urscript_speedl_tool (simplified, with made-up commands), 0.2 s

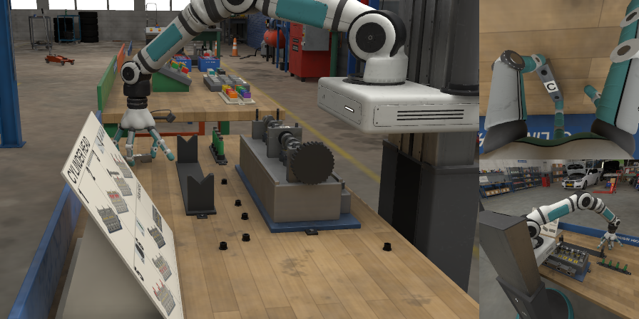R -297 442 1646, 0 100 0, -73 0 -68, 89, tips 0 -48 147, 113 -36 129, 34 47 147, -30 41 147, -113 -37 129. Base. Camera 466, 0 26 96, 100 -1 0

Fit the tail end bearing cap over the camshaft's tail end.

speedl(in_tool([0.007, -0.004, -0.113, 0.00, 0.01, 0.30]), a=5)
rq_move(136)
set_thumb([0.000, 0.000, 0.000])
set_index([0.000, 0.000, 0.000])
set_middle([0.000, 0.000, 0.000])
set_ring([0.000, 0.000, 0.000])
set_little([0.000, 0.000, 0.000])
set_base([0.000, 0.000, 0.00])
